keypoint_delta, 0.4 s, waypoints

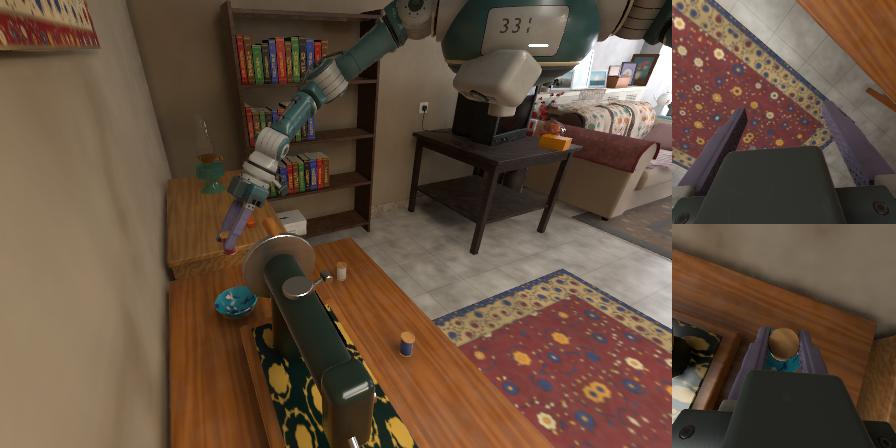R -238 363 583, -45 81 -38, -65 -1 76, 28. L 512 246 294, 0 100 0, -94 0 34, 80. Camera 577, 0 48 87, 100 0 0

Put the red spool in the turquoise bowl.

R500540500483499521518499480 L500539500
